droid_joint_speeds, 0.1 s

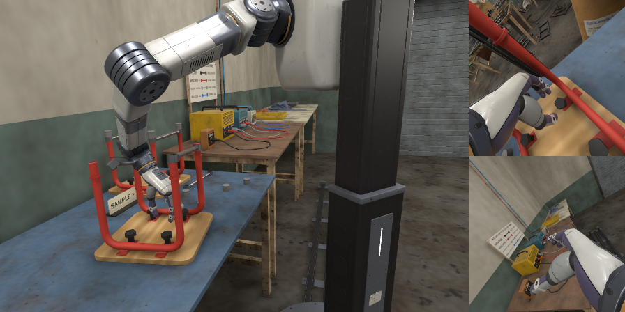R joints 14 23 -10 135 -9 -69 106, 570 -232 1260, 85 46 -25, 49 -86 11, 96, tips 15 -12 123, 21 106 124, 4 106 125, -13 107 122, -28 104 102. L joints -38 65 1 93 87 -82 -145, 173 487 833, 4 3 -100, 75 66 4, 44, tips 15 -17 124, 23 -76 126, 6 -76 125, -10 -40 66, -21 -39 59. Torso joints 850. Base. Camera -619 613 1201, 88 -40 -25, -43 -90 -4

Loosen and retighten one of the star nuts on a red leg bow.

[0.00, 0.00, 0.00, 0.00, 0.00, 0.00, 0.00, 0.00, 0.000, 0.000, 0.000, 0.000, 0.000, 0.000, 0.000, 0.000, 0.000, 0.000, 0.000, 0.000, 0.000, 0.000, 0.000, 0.11, -0.04, -0.14, -0.09, -0.06, -0.06, -0.12, 0.55, 0.000, 0.000, 0.000, 0.000, 0.000, 0.000, 0.000, 0.000, 0.000, 0.000, 0.000, 0.000, 0.000, 0.000, 0.000, 0.000, 0.000, 0.000, 0.00]
